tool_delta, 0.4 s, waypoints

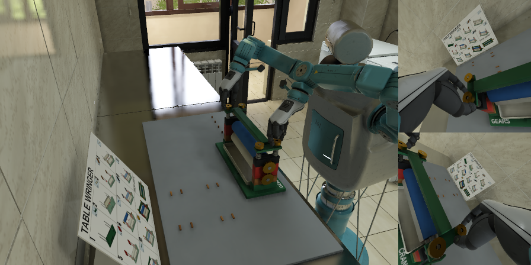R 108 499 1080, 0 100 1, -75 1 -66, 17, tips 15 25 124, 16 68 125, 7 45 63. L 241 499 805, 1 100 0, 75 -1 67, 17, tips 16 -25 125, 16 -69 125, 7 -45 63. Base. Camera 713, -1 50 87, 100 2 0

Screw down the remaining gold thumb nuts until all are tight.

R499501500499499399502t500499500i500501500m500500500 L500500500500500399503t500502500i499498500m500502507 B500500500
